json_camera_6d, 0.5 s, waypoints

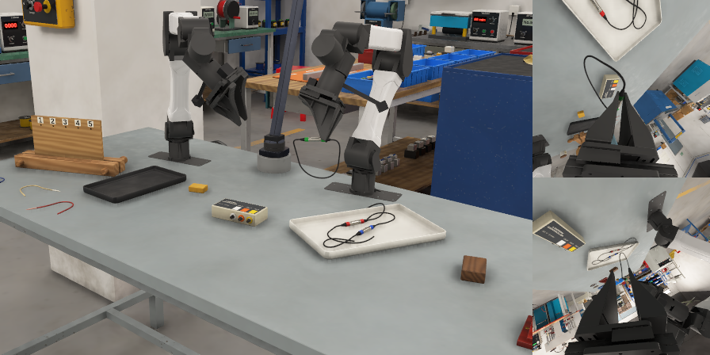R -64 -143 1554, 71 71 3, 53 -56 64, 24. L 135 -94 1443, -43 90 -6, -31 -21 -93, 9. Camera 564, 1 -95 -31
{"right": {"position": [-0.064, -0.143, 1.554], "rotation": [-0.466, 0.438, 0.769, 0.532, -0.556, 0.639], "gripper": 0.024}, "left": {"position": [0.135, -0.094, 1.443], "rotation": [0.848, 0.379, -0.369, -0.309, -0.212, -0.927], "gripper": 0.009}}

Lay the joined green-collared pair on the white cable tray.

{"right": {"position": [-0.130, -0.151, 1.610], "rotation": [-0.472, 0.436, 0.767, 0.544, -0.541, 0.642], "gripper": 0.024}, "left": {"position": [0.246, -0.010, 1.386], "rotation": [0.943, 0.288, 0.166, 0.157, 0.054, -0.986], "gripper": 0.000}}
